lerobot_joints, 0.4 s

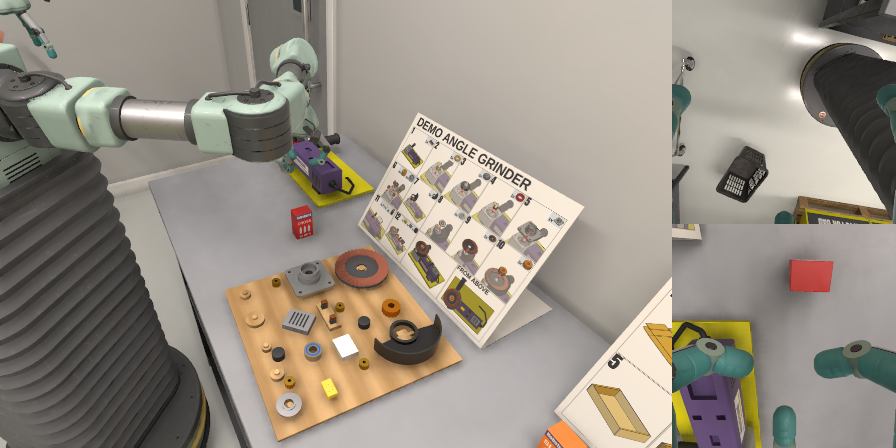R joints 101 87 -99 106 -124 109 56, 369 -518 151, 2 2 -100, -29 96 1, 48, tips 0 -32 133, 28 16 133, -28 16 133. L joints 114 49 -83 116 -112 133 -67, 391 226 338, 0 0 -100, 0 -100 0, 142, tips 0 82 147, 71 -41 147, -71 -41 147. Torso joints 404. Base. Camera -449 -882 663, 75 25 -61, 32 -95 0
{"right_j1.pos": 100.9, "right_j2.pos": 87.2, "right_j3.pos": -99.4, "right_j4.pos": 105.5, "right_j5.pos": -123.7, "right_j6.pos": 109.3, "right_j7.pos": 56.1, "right_grip.pos": 34, "right_thumb_x.pos": 0.0, "right_thumb_y.pos": -32.3, "right_thumb_z.pos": 132.9, "right_index_x.pos": 27.6, "right_index_y.pos": 15.8, "right_index_z.pos": 132.7, "right_middle_x.pos": -27.6, "right_middle_y.pos": 16.3, "right_middle_z.pos": 133.0, "left_j1.pos": 114.4, "left_j2.pos": 48.6, "left_j3.pos": -82.7, "left_j4.pos": 115.8, "left_j5.pos": -112.5, "left_j6.pos": 132.8, "left_j7.pos": -67.0, "left_grip.pos": 100, "left_thumb_x.pos": 0.0, "left_thumb_y.pos": 82.0, "left_thumb_z.pos": 146.6, "left_index_x.pos": 71.1, "left_index_y.pos": -41.0, "left_index_z.pos": 146.5, "left_middle_x.pos": -71.1, "left_middle_y.pos": -41.0, "left_middle_z.pos": 146.5, "t1.pos": 403.6, "forward.pos": 0.0, "left.pos": 0.0, "turn_left.pos": 0.0}

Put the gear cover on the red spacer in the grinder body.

{"right_j1.pos": 103.8, "right_j2.pos": 103.3, "right_j3.pos": -100.9, "right_j4.pos": 111.8, "right_j5.pos": -128.6, "right_j6.pos": 113.6, "right_j7.pos": 44.3, "right_grip.pos": 33, "right_thumb_x.pos": 0.0, "right_thumb_y.pos": -32.4, "right_thumb_z.pos": 132.9, "right_index_x.pos": 27.3, "right_index_y.pos": 15.7, "right_index_z.pos": 132.6, "right_middle_x.pos": -27.6, "right_middle_y.pos": 16.4, "right_middle_z.pos": 132.9, "left_j1.pos": 114.7, "left_j2.pos": 48.4, "left_j3.pos": -82.9, "left_j4.pos": 115.4, "left_j5.pos": -112.5, "left_j6.pos": 133.1, "left_j7.pos": -67.4, "left_grip.pos": 100, "left_thumb_x.pos": 0.0, "left_thumb_y.pos": 82.0, "left_thumb_z.pos": 146.6, "left_index_x.pos": 71.1, "left_index_y.pos": -41.1, "left_index_z.pos": 146.5, "left_middle_x.pos": -71.1, "left_middle_y.pos": -41.0, "left_middle_z.pos": 146.5, "t1.pos": 401.2, "forward.pos": 0.1, "left.pos": 0.1, "turn_left.pos": 0.0}
